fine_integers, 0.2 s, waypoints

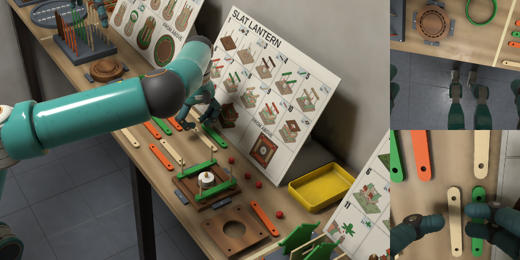R 608 -210 31, 0 0 -100, 99 -12 0, 20, tips 0 -19 129, 12 18 131, -12 18 131. L 509 129 263, 0 0 -100, 0 -100 0, 126, tips 0 75 145, 12 -74 147, -12 -74 147. Base. Camera -110 -1078 953, 49 60 -64, 77 -63 0
60839,-21010,3069,23520,20756,11,1962,0,-1906,12937,1151,1772,13106,-1152,1759,13056,50883,12941,26288,31414,5,10,12610,0,7513,14545,1151,-7406,14654,-1152,-7406,14654,0,0,0

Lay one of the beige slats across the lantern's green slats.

60840,-21008,969,23486,20807,49,1966,0,-1899,12939,1152,1740,13095,-1152,1717,13051,50902,12951,26262,31414,9,6,12610,0,7513,14545,1151,-7406,14654,-1151,-7406,14654,0,2,0
